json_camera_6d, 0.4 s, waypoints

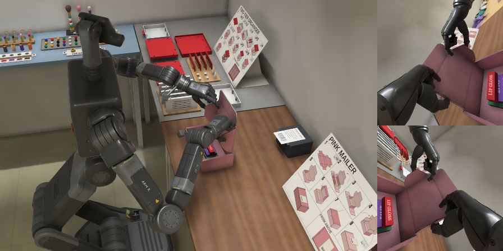R 148 25 1687, 49 40 78, 27 -91 30, 31, tips 16 15 124, 15 78 125, 6 44 74, -10 41 66, -21 39 59. L 99 -79 1809, 58 63 51, -69 5 73, 33, tips 16 -14 124, 15 -81 125, 7 -43 74, -10 -40 66, -22 -39 60. Base. Camera 2088, 1 -76 -65
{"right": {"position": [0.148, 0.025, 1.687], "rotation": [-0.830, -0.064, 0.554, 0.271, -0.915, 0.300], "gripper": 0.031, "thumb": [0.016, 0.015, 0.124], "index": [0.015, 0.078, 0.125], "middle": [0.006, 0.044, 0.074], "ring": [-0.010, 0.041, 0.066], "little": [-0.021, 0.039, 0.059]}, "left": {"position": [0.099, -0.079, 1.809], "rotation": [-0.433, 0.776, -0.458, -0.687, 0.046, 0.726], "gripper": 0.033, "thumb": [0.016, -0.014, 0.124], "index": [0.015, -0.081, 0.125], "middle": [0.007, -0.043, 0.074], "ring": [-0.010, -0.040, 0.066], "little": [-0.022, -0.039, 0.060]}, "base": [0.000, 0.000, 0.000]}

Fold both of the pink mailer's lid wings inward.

{"right": {"position": [0.160, 0.036, 1.675], "rotation": [-0.946, -0.087, 0.313, 0.185, -0.937, 0.297], "gripper": 0.035, "thumb": [0.014, 0.012, 0.124], "index": [0.014, 0.080, 0.125], "middle": [0.006, 0.044, 0.075], "ring": [-0.010, 0.040, 0.066], "little": [-0.021, 0.039, 0.060]}, "left": {"position": [0.099, -0.090, 1.823], "rotation": [-0.628, 0.592, -0.505, -0.618, 0.015, 0.786], "gripper": 0.031, "thumb": [0.015, -0.015, 0.125], "index": [0.015, -0.081, 0.125], "middle": [0.007, -0.043, 0.074], "ring": [-0.010, -0.040, 0.065], "little": [-0.021, -0.039, 0.059]}, "base": [0.000, 0.000, 0.000]}
